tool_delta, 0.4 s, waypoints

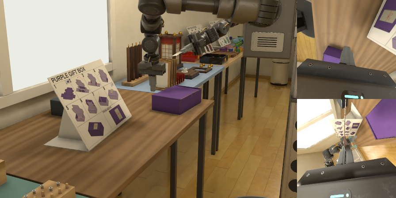R 172 267 1805, -73 30 -61, 37 93 2, 0. L 19 400 1579, 5 99 13, -93 -1 37, 0. Base. Camera 546, 0 27 96, 100 0 0

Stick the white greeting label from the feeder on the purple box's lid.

R511575520507471502499 L419477510503500519501 B500500500
